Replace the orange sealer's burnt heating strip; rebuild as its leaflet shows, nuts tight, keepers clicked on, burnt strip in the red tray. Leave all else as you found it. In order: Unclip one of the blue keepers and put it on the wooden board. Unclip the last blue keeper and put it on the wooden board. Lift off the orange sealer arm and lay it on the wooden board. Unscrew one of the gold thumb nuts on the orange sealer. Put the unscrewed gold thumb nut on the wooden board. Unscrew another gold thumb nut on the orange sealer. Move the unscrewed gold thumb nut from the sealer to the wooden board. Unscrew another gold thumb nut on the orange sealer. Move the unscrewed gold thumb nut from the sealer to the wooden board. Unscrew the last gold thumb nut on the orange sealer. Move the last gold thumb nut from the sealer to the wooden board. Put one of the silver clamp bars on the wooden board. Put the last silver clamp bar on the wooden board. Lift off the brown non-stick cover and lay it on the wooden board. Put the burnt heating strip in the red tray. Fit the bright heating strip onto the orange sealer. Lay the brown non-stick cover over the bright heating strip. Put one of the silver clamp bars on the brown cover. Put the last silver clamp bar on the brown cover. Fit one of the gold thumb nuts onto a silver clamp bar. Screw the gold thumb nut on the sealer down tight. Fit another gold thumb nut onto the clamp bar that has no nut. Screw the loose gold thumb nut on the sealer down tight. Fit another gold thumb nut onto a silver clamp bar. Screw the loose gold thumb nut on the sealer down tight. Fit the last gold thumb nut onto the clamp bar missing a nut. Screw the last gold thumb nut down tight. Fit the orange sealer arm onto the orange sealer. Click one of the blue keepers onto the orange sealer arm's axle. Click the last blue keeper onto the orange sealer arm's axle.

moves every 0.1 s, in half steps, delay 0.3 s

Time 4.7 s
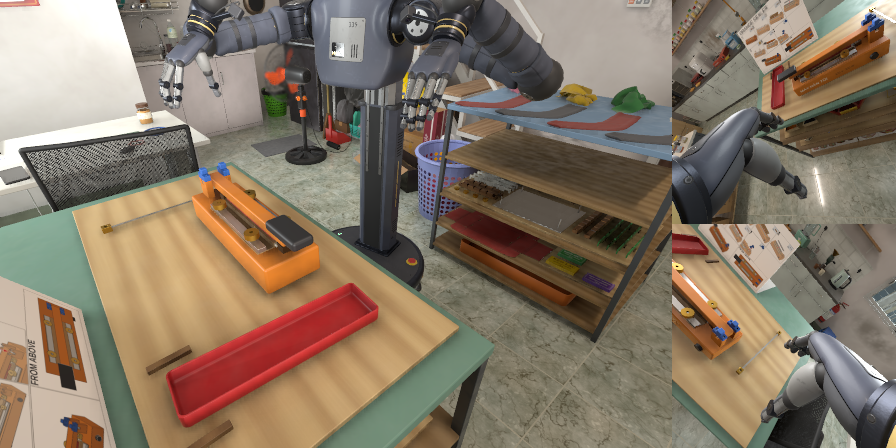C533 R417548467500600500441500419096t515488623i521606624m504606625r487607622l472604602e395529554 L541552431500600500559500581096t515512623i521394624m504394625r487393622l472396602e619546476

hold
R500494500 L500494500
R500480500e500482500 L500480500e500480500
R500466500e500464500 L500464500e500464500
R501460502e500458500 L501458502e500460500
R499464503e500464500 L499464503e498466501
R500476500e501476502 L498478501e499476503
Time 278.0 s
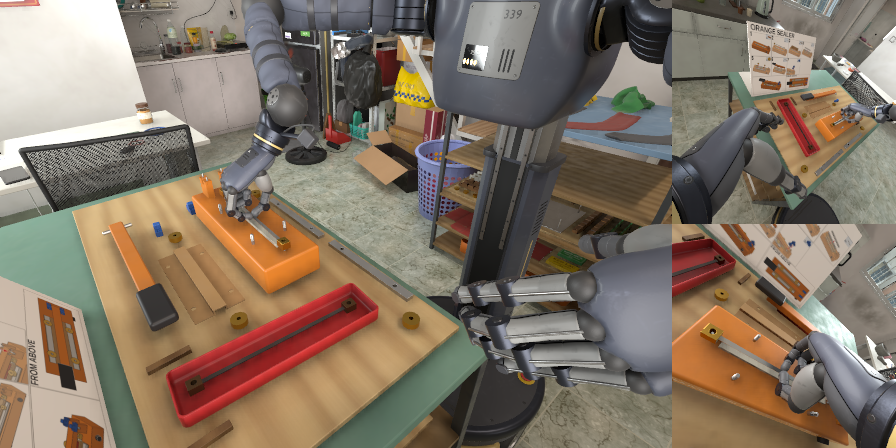C533 R457590397497600503419500442000t517538607i519552608m507544567r490542560l478541554e460506481 L538546304481557580592482535096t515512623i521394624m504394625r487393622l472396602e627549319

hold
R500500500
hold
hold
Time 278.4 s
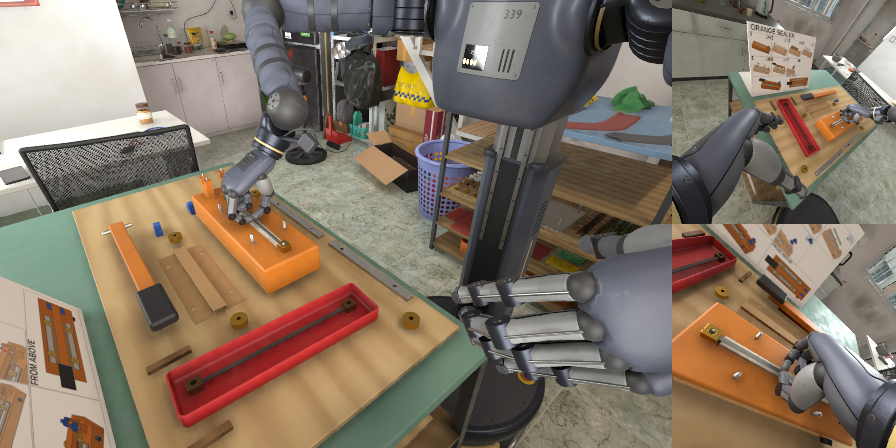C533 R457591398497600503419500442000t517538606i519552608m507544567r490542560l478541554e460507481 L538546304481557580592482535096t515512623i521394624m504394625r487393622l472396602e627549319

Rt500502498i500498498m500500502r500500501l501499501
Rt500499499i500504499m500501503r500500502l500500502
Rt500496500i499507499m500499506l500500503
Ri499507500m500499505r500500502l500500503
Rt500496501m500499504r500500502
Rr500500502
Rt500499500r500500502l501500501
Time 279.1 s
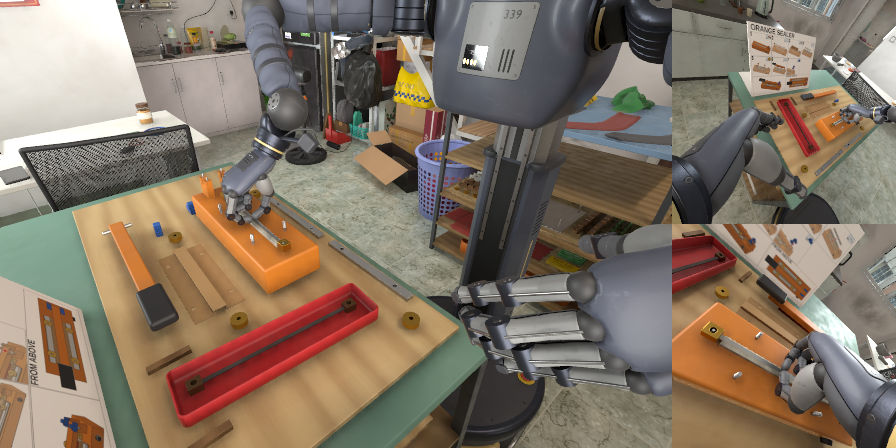C533 R457591398497600503419500442000t517536606i519557607m507544571r490542562l478540557e460507481 L538546304481557580592482535096t515512623i521394624m504394625r487393622l472396602e627549319

hold
Rt500501500r500499501l500499501
Rr500499501l500499501
Rt500496500i499504500
R496494497t499488501i498513500
R491486491t499488501r500500501
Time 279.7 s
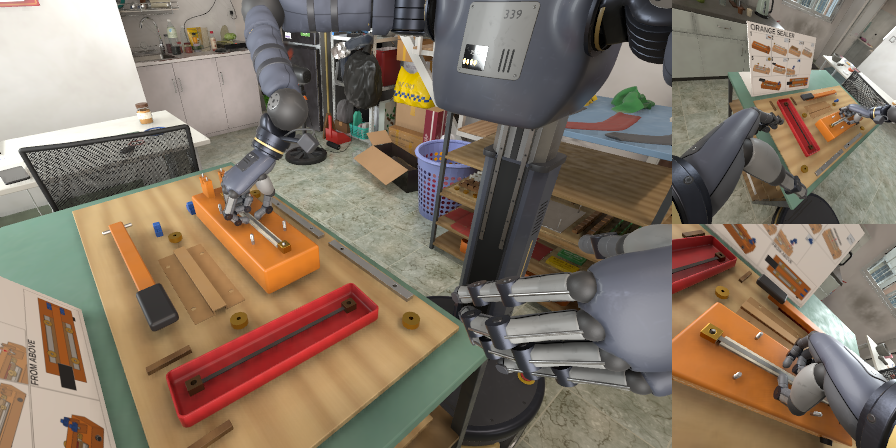C533 R457591398497600503419500442002t517534606i518560608m507543574r490541565l478539559e460507481 L538546304481557580592482535096t515512623i521394624m504394625r487393622l472396602e627549319

R478474476499500498500e500480484
R460470456499498498500t500497499e500476470
R443480437499496498500e500486459
R432496425496494497500e502500444
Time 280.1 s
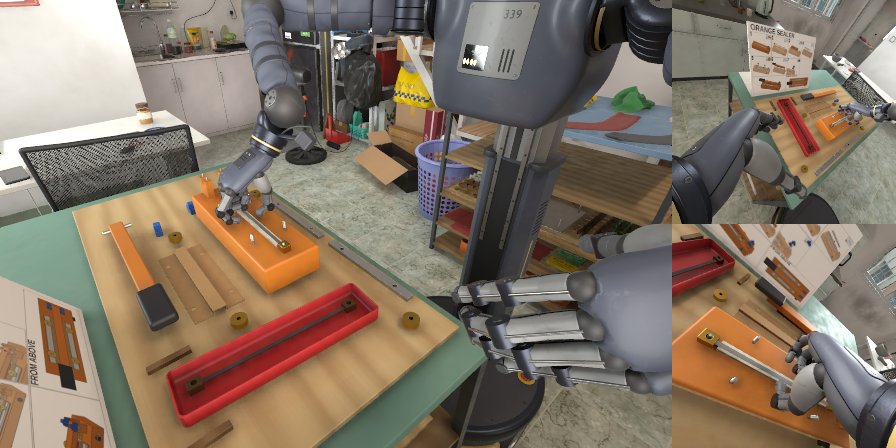C533 R455588395498600503418500442020t517522607i517572608m507544574r490540566l478539560e460504479 L538546304481557580592482535096t515512623i521394624m504394625r487393622l472396602e627549319

R430514424496494497500
R436530432496496497500
R461554457
R484566484
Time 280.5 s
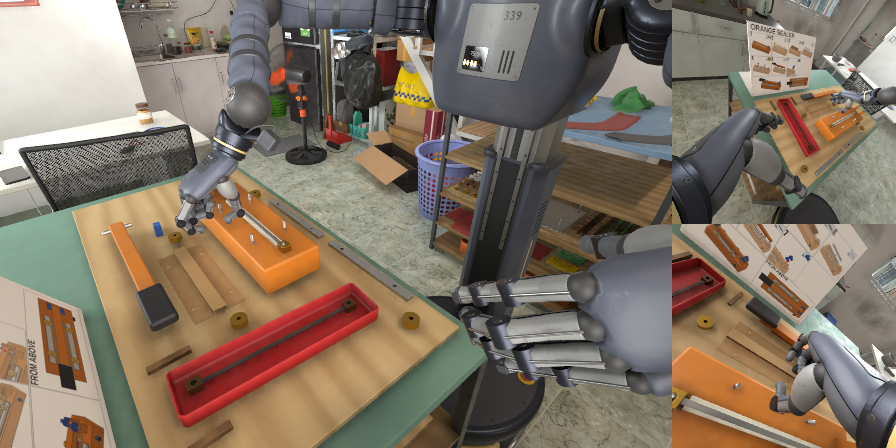C533 R441587380500600501421501439021t517522606i516573608m507544574r490540566l478539560e460504468 L538546304481557580592482535096t515512623i521394624m504394625r487393622l472396602e627549318

R496552497e504530482
R501528502
R501512502
hold
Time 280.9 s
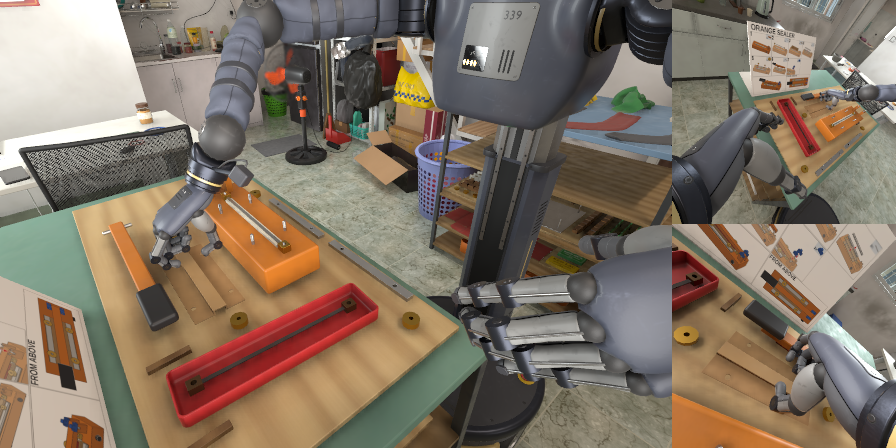C533 R435599374501600500421501438021t517522606i516573608m507544574r490540566l478539560e461512460 L538546304481557580592482535096t515512623i521394624m504394625r487393622l472396602e627549318

hold
hold
hold
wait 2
R500504500500498500500
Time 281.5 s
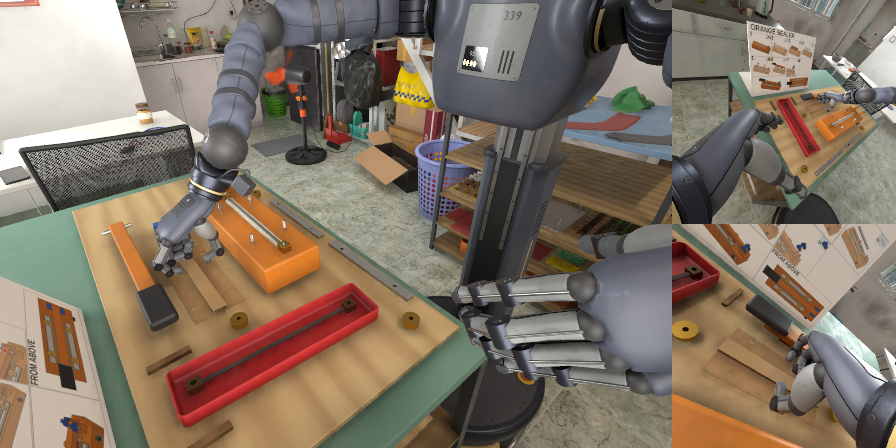C533 R435600374500600500421500438021t517522606i516573608m507544574r490540566l478539560e461513460 L538546304481557580592482535096t515512623i521394624m504394625r487393622l472396602e627549318

R500508500
R502516499
R502522499
R500524500
R501524502
R500516500
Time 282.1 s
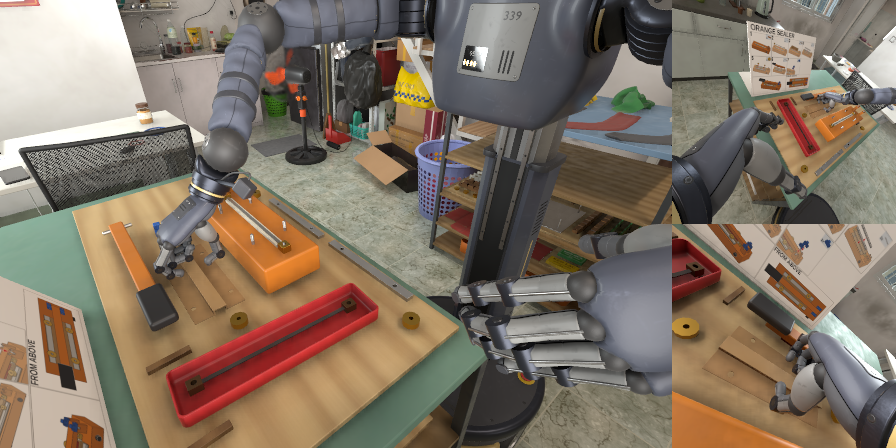C533 R436603374500600500422500438021t517522606i516573608m507544574r490540566l478539560e462515459 L538546304481557580592482535096t515512623i521394624m504394625r487393622l472396602e627549318

R500510500
hold
hold
Rt500504500i500496500
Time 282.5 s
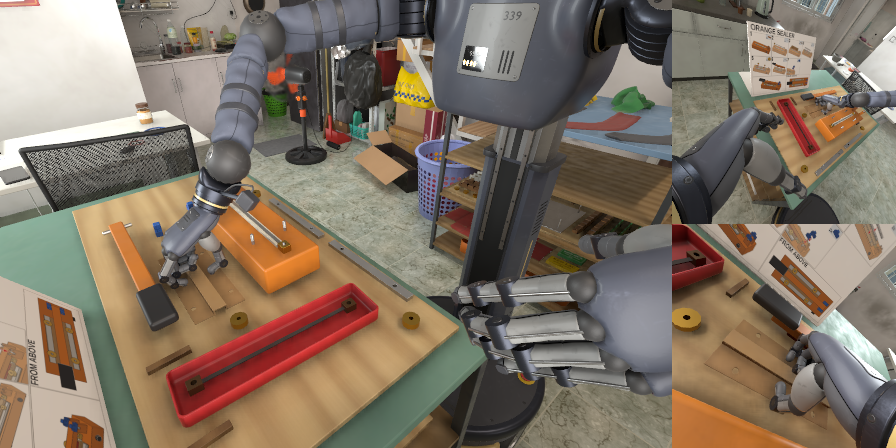C533 R435607374500600500422500438021t517522606i516573608m507544574r490540566l478539560e462518458 L538546304481557580592482535096t515512623i521394624m504394625r487393622l472396602e627549318

Rt500505500i500495500
Ri501495500
Ri500495500
Ri500495500
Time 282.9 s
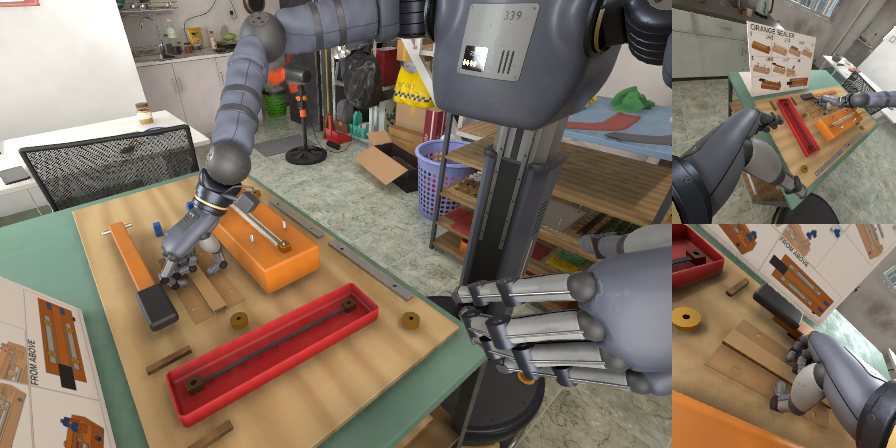C533 R436608374500600500422500438017t517524606i517569607m507544574r490540566l478539560e462518458 L538546304481557580592482535096t515512623i521394624m504394625r487393622l472396602e627549318

Rt501502500i501495500
Rt501503500i501495500
Rt501504500i500501500
Rt500501499i500499499r500500499
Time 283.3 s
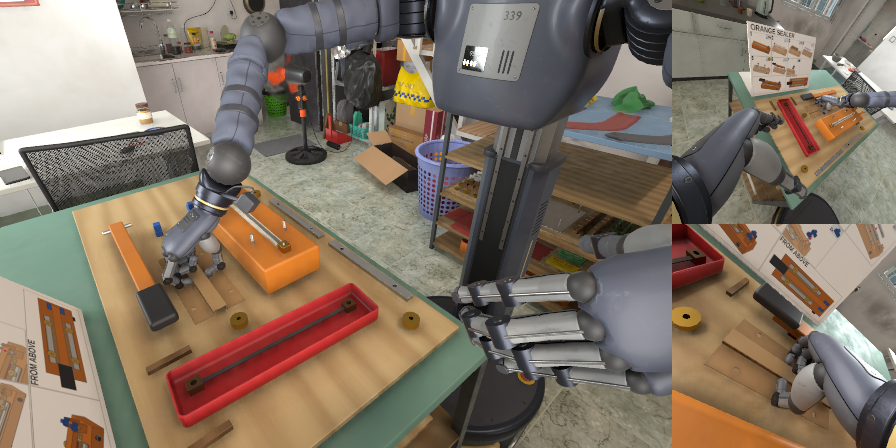C533 R436608374500600500422500438011t517527606i518564607m507544574r490540566l478539560e462518458 L538546304481557580592482535096t515512623i521394624m504394625r487393622l472396602e627549318

Rt500503498i500496498m500500498r500500497l501500498
Rt500504498i501493498m500500497
R500498500i501494498m500500497r500500497l501500497
R500494500t500505498i501493498m500500497r500500497
R498488501m500500497r500500497l501500497
R500480500i501493497m500500497r500500497
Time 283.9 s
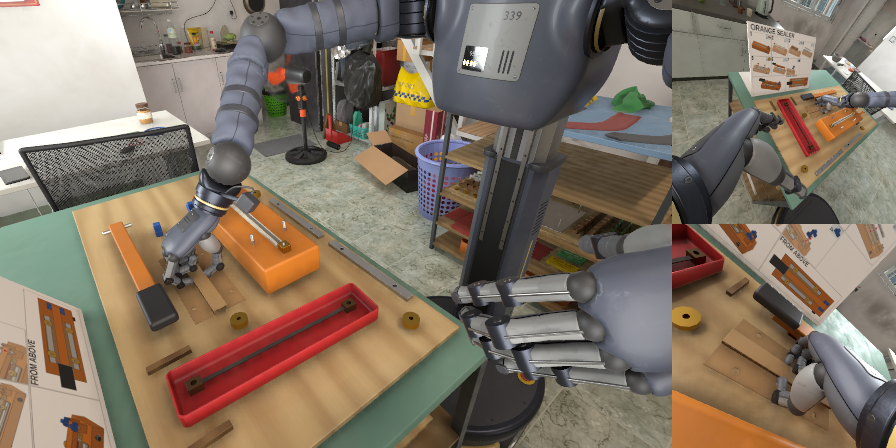C533 R436608374500600500422500438009t518529606i518563608m507544571r490540563l479539557e462518458 L538546304481557580592482535096t515512623i521394624m504394625r487393622l472396602e627549318

R500476500e498478505
R500474500m500500497r500501497l500500498
R500480500
R501488502m500500497r500501498l500501498
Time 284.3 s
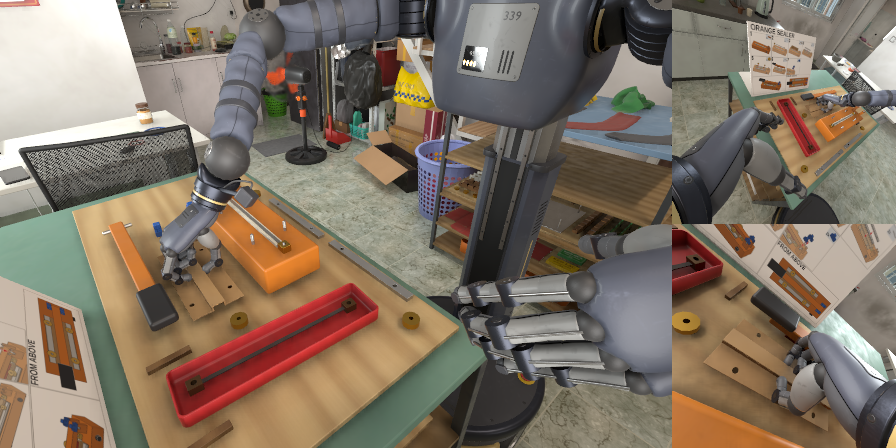C533 R436604374500600500422500438009t518529607i518563608m507544568r490540560l479539555e462515459 L538546304481557580592482535096t515512623i521394624m504394625r487393622l472396602e627549318

R500494500
Rm500501498r499501498l500501499
hold
hold
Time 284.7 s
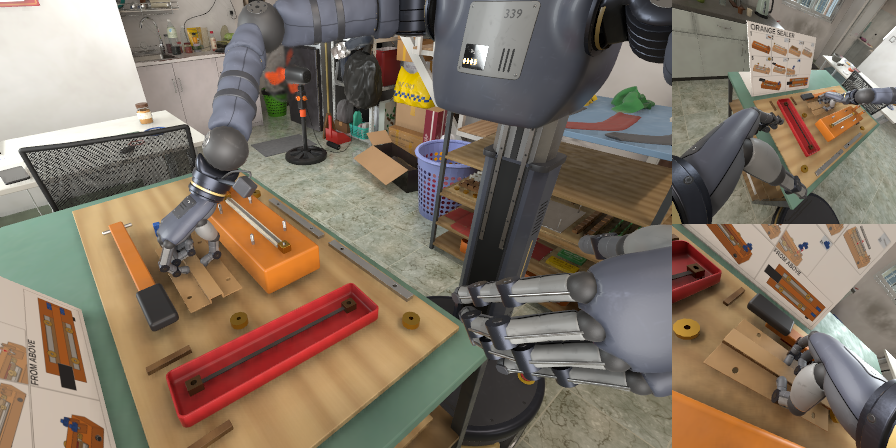C533 R435601374500600500422500438009t518529607i518563608m507544564r490541557l479540552e462513460 L538546304481557580592482535096t515512623i521394624m504394625r487393622l472396602e627548319

Rm500501499r500502499l500501499
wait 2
R502492504
R506480506
R513458516
R520436525
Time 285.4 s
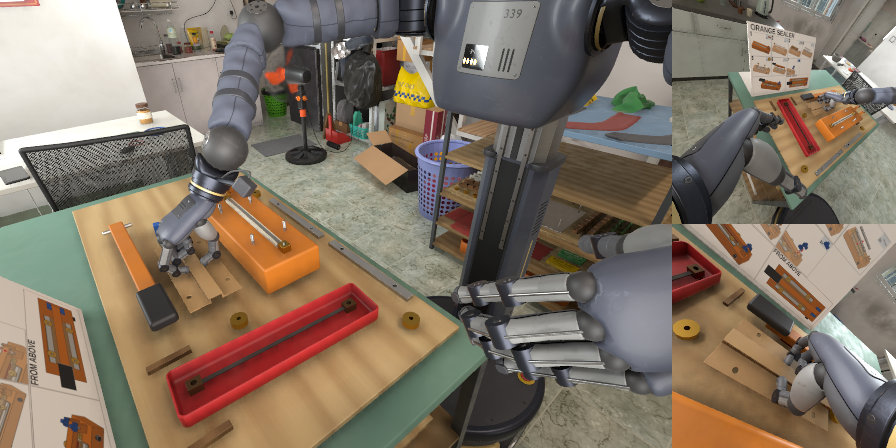C533 R436600374500600500422500438010t518529607i518563608m507545563r490543556l478541551e461513460 L538546304481557580592482535096t515512623i521394624m504394625r487393622l472396602e627548319

R531420536e494448549 Le500502500
R541418546501498502500e496444556
R555448559e498464564
R564486572502498499500e500488568
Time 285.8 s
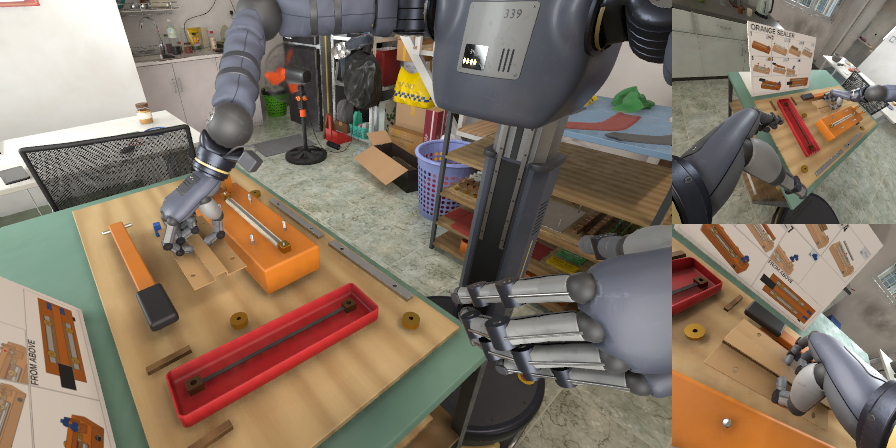C533 R440588379500600500422500438010t518529607i518563608m507545563r490543556l478541551e460505468 L538546304481557580592482535096t515512623i521394624m504394625r487393622l472396602e627549319

R559518571e502506554
R547530557
R532526535
R517516518
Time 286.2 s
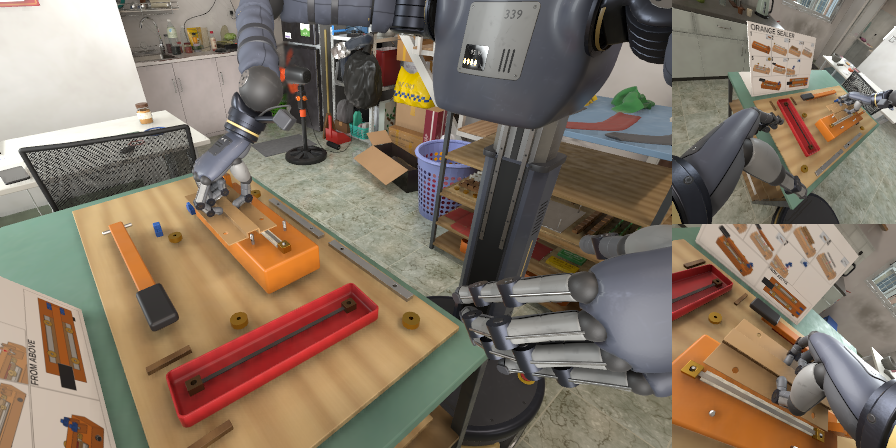C533 R453582393499600500423499437010t518529607i518563608m507545562r490543556l478541551e460501482 L538546304481557580592482535096t515512623i521394624m504394625r487393622l472396602e627549319

hold
R503502501
hold
hold
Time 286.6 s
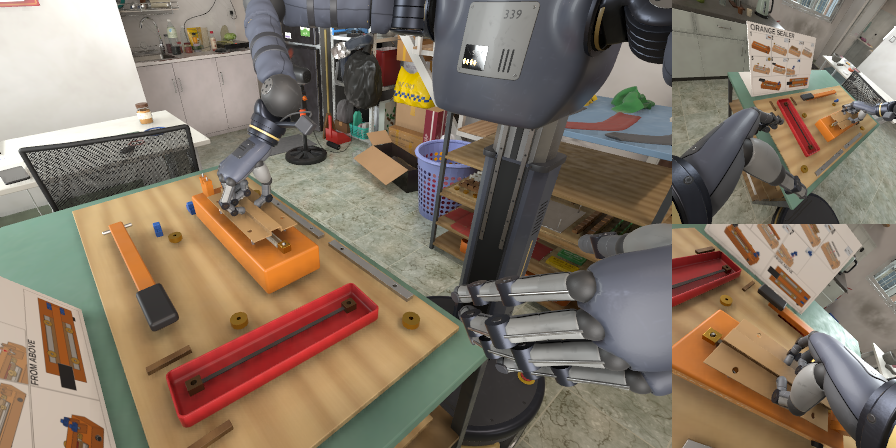C533 R457586398499600500423500437010t518529607i518563608m507545562r490543556l478541551e460503486 L538546304481557580592482535096t515512623i521394624m504394625r487393622l472396602e627549319

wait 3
R501500502500498500500
R501502502
R501506502
R500510500
R500508500
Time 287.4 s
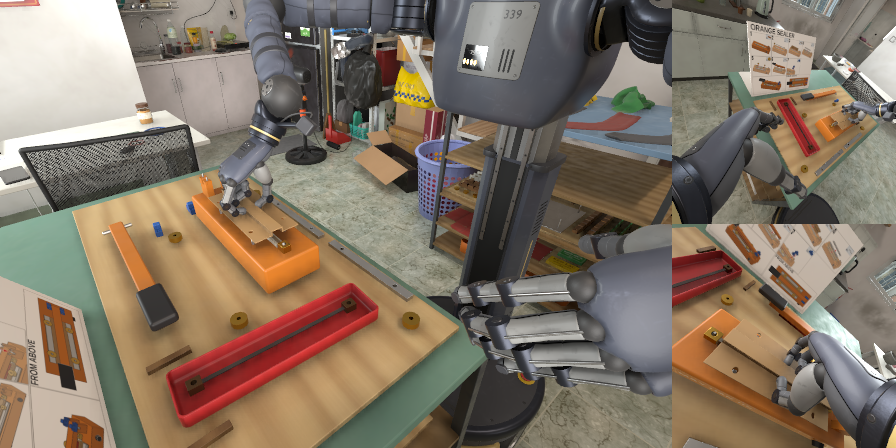C533 R457586398500600501423500436010t518529607i518563608m507545562r490543556l478541551e460504486 L538546304481557580592482535096t515512623i521394624m504394625r487393622l472396602e627549319

R500504500
R500502500
hold
hold
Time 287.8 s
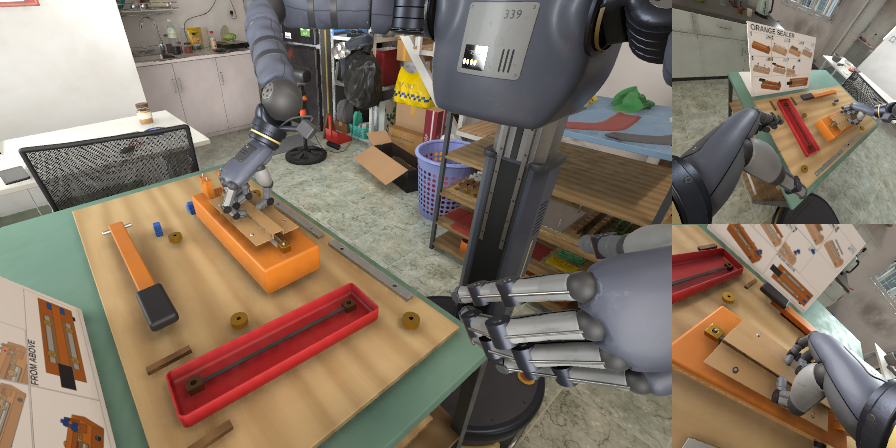C533 R457588398500600501423500436010t518529607i518563608m507545562r490543556l478541551e460505485 L538546304481557580592482535096t515512623i521394624m504394625r487393622l472396602e627549319

Rt499504498i502492496
hold
hold
R501502502
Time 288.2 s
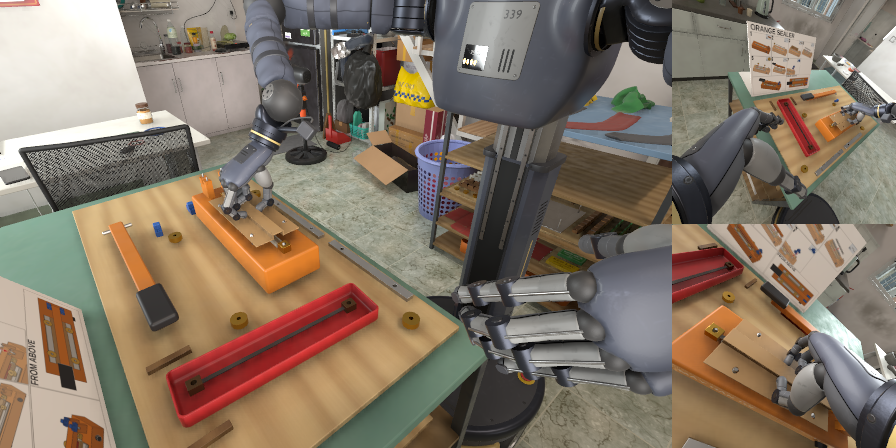C533 R457588398500600501423500436010t518529607i518563608m507545562r490543556l478541551e460505485 L538546304481557580592482535096t515512623i521394624m504394625r487393622l472396602e627549319

R501504502
R500508500
R500510500
R500512500
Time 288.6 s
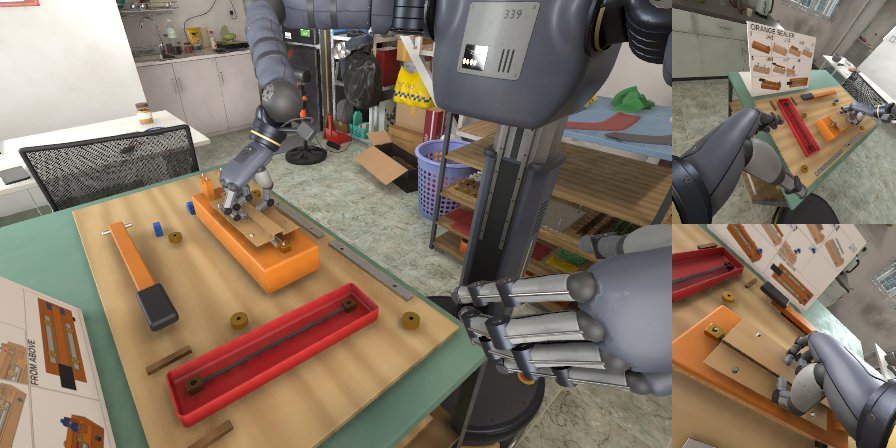C533 R457589398500600501423500436010t517529607i518563608m507545562r490543556l478541551e460505485 L538546304481557580592482535096t515512623i521394624m504394625r487393622l472396602e627549319

R500512500
R501508502
R501506502
hold
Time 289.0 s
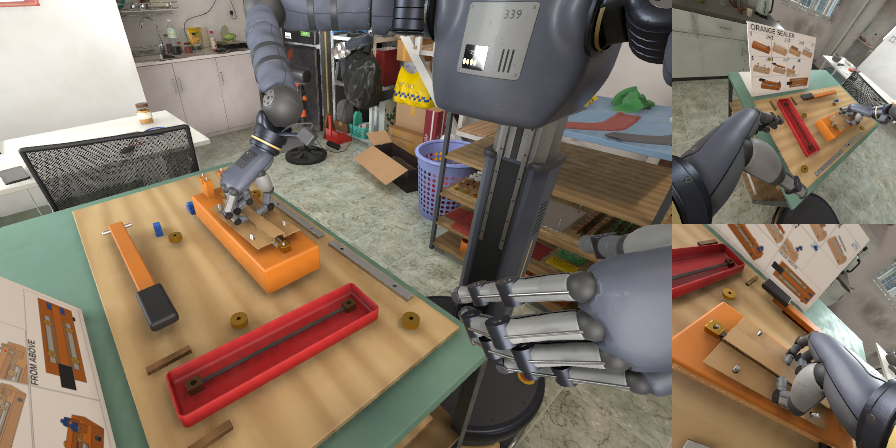C533 R457591398500600501423500436010t517529607i519563608m507545562r490543556l478541551e460507485 L538546304481557580592482535096t515512623i521394624m504394625r487393622l472396602e627549319

hold
R500500500500500500500
hold
hold
hold
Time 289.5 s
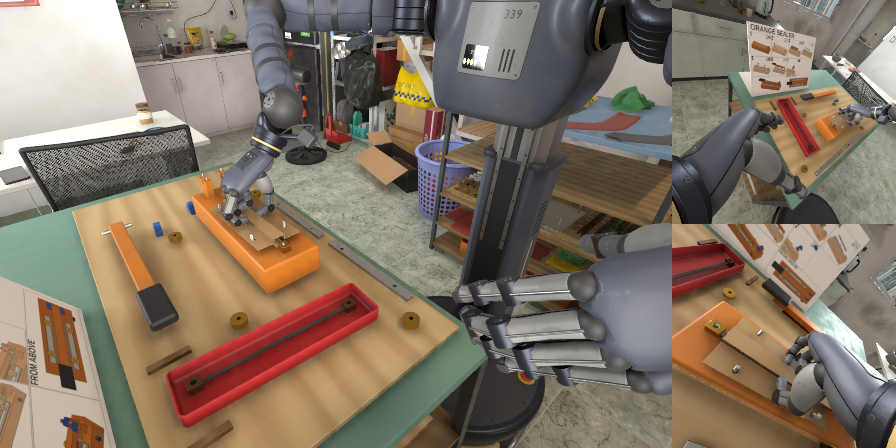C533 R457591398499600500423500436010t517529607i519563608m507545562r490543556l478541551e460507485 L538546304481557580592482535096t515512623i521394624m504394625r487393622l472396602e627549319

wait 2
Rt500502499i500496498
Rt499500500i500499500
Rt500498500i500501500
Rt500497500i500503500
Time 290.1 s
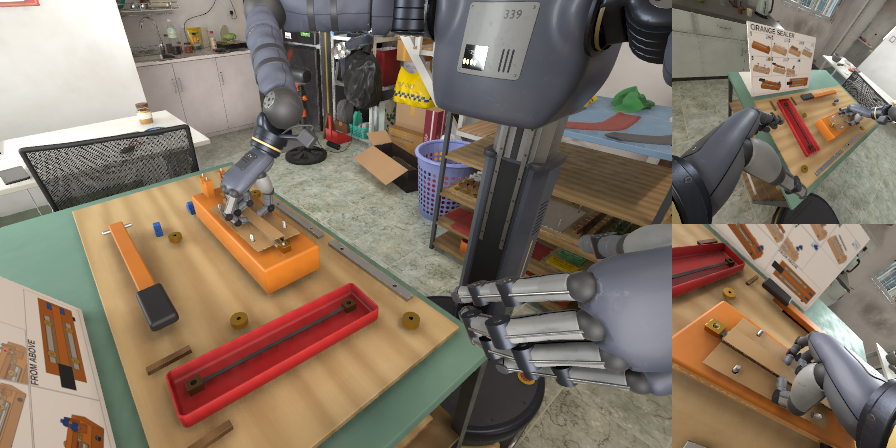C533 R457592398499600500423500436010t517529607i518563608m507545562r490543556l478541551e460507485 L538546304481557580592482535096t515512623i521394624m504394625r487393622l472396602e627549319

Rt500496500i500504500
Rt500497500i500504500m500500501
Rt500499500m500499505r500499502l501498503
Ri499501499m500499506r500498506l501498505
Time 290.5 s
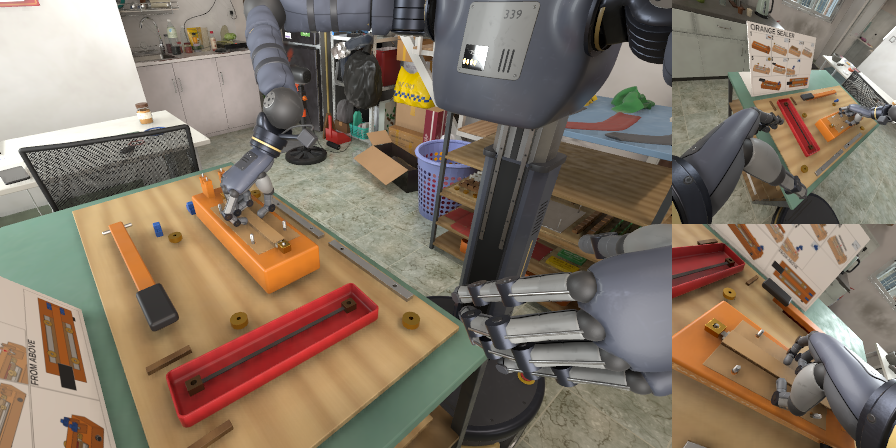C533 R457592398499600500423500436014t517526607i518566608m507545562r490543556l478541551e460507485 L538546304481557580592482535096t515512623i521394624m504394625r487393622l472396602e627549319

Rt500501499m500500506r500498504l500499504
Ri499500500m500500506r500498506l500500502
Rm500499505r500499505l500500502
hold
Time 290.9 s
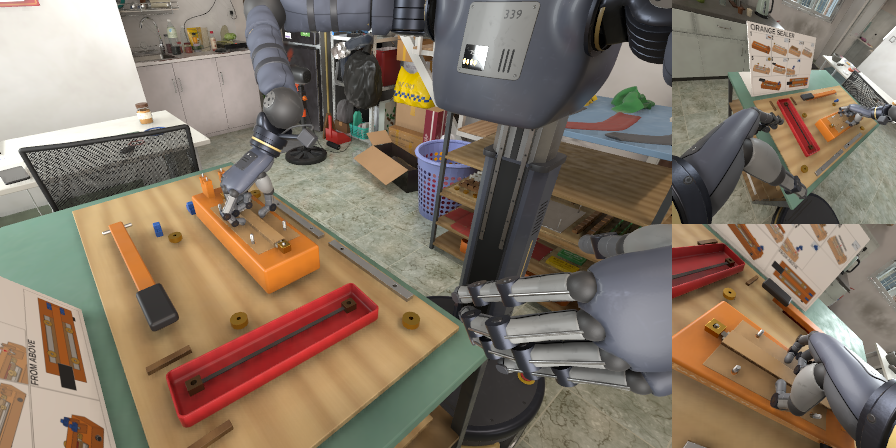C533 R457592398499600500423500436016t517525607i517568607m507544569r490541560l479539555e460507485 L538546304481557580592482535096t515512623i521394624m504394625r487393622l472396602e627549319

Rr500500502l500500502
R500498500t500501500i500499500m500500501r500500501
R501494502r500500501l501500502
R511480499
R527462492
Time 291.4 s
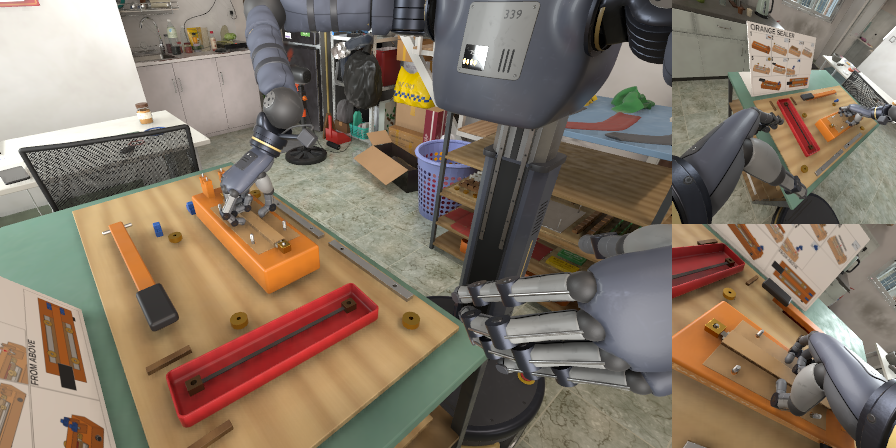C533 R457592398499600500423500436015t517525606i517568608m507543573r490540565l478539558e460507485 L538546304481557580592482535096t515512623i521394624m504394625r487393622l472396602e627549319

R553464480
R583482469e497496445
R601498464e498504421
R604500462e503512412
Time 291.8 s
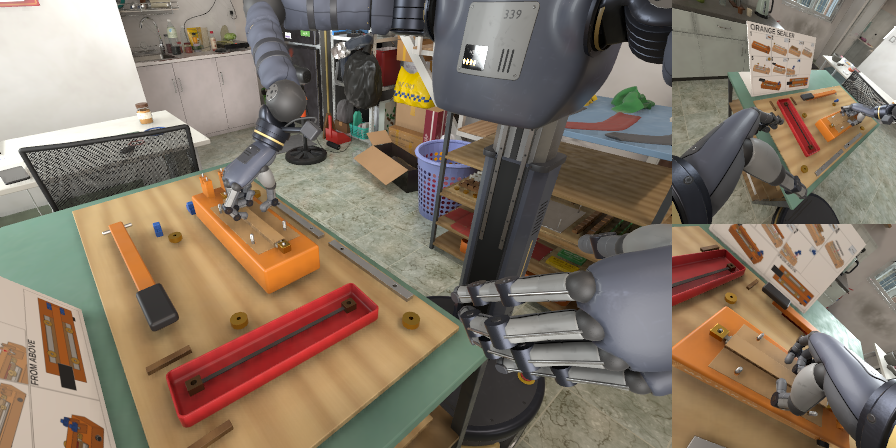C533 R461586397499600500423499436014t517526606i517568608m507544574r490540566l479539559e460505483 L538546304481557580592482535096t515512623i521394624m504394625r487393622l472396602e627549319

R604504464e509518407
R603514467502502499500e514526404
R596530467e524538401
R588552469e530554409
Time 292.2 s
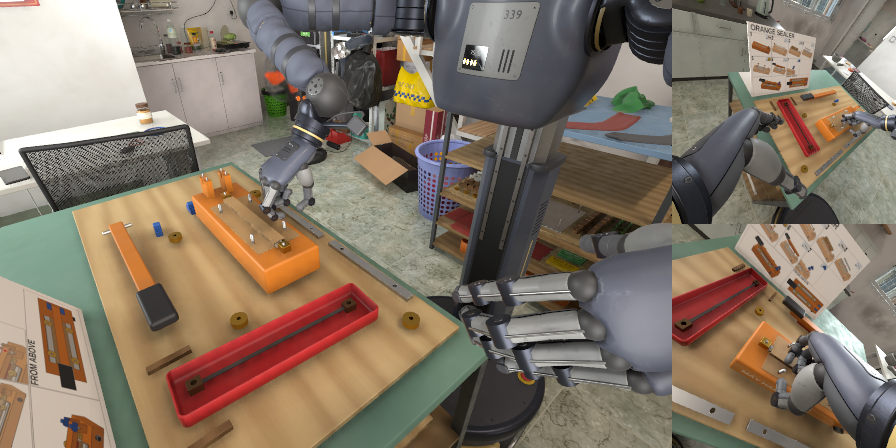C533 R483585389499600500423499436014t517526606i517568608m507544574r490540566l479539559e460507464 L538546304481557580592482535096t515512623i521394624m504394625r487393622l472396602e627549319

R574564473499500498500e534562425
R562560480e534556441
R545546487e529542457
R527528492
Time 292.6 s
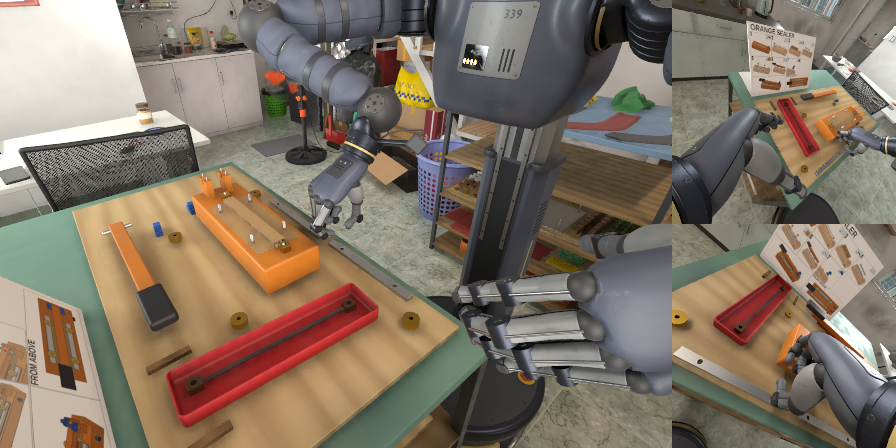C533 R504593382500600501422500437014t517526606i517568608m507544574r490540566l479539559e467518445 L538546304481557580592482535096t515512623i521394624m504394625r487393622l472396602e627549319

R512512496
R504504498
hold
hold
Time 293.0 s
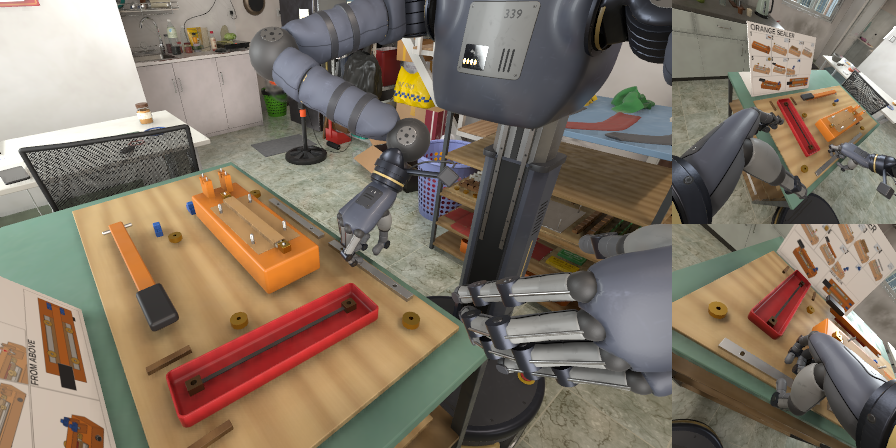C533 R513602379500600500422500437014t517526606i517568608m507544574r490540566l479539559e471524438 L538546304481557580592482535096t515512623i521394624m504394625r487393622l472396602e627548319

hold
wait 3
R498504501
R497512499
R497522499
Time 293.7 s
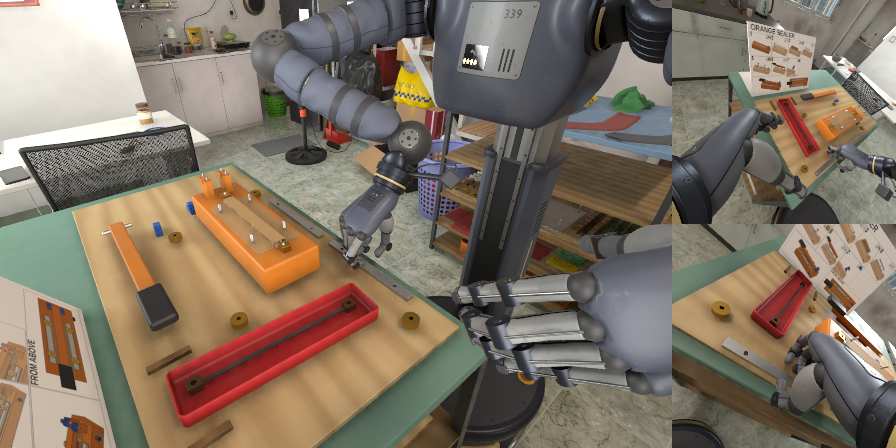C533 R513602379500600500422500437014t517526606i517568608m507544574r490540566l479539559e471524438 L538546304481557580592482535096t515512623i521394624m504394625r487393622l472396602e627549319

R500526500
R500522500498500501500
R500514500
hold
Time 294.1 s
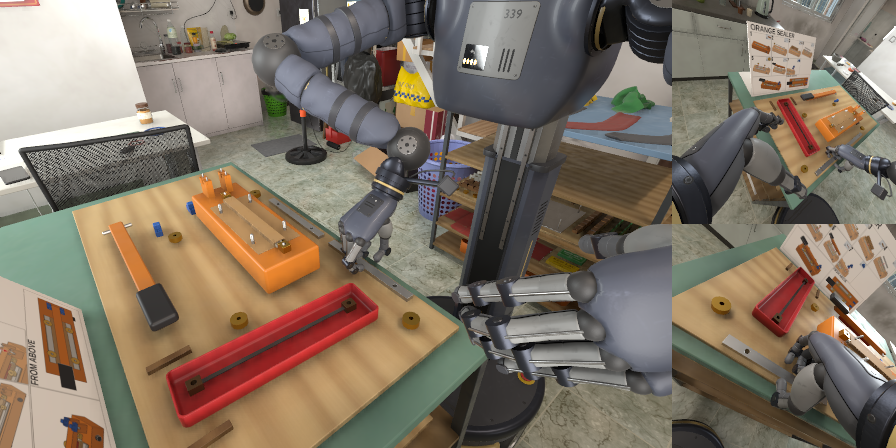C533 R512607379500600500422500437014t517526606i517568608m507544574r490540566l479539559e471527438 L538546304481557580592482535096t515512623i521394624m504394625r487393622l472396602e627549319

hold
Rt500503500i500496500
Rt500504500
Rt500504500i500496500
Rt500503500i500496501
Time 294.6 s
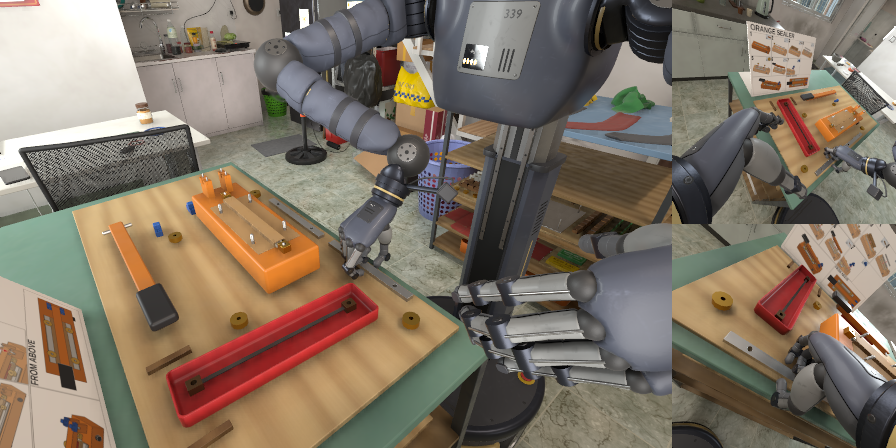C533 R512608378500600499422500437014t517526606i517567607m507544574r490540566l479539559e472528438 L538546304481557580592482535096t515512623i521394624m504394625r487393622l472396602e627548319

Ri500496501
Rt500502500i500496500
Rt500503500i500495500
Rt500499500i500499500
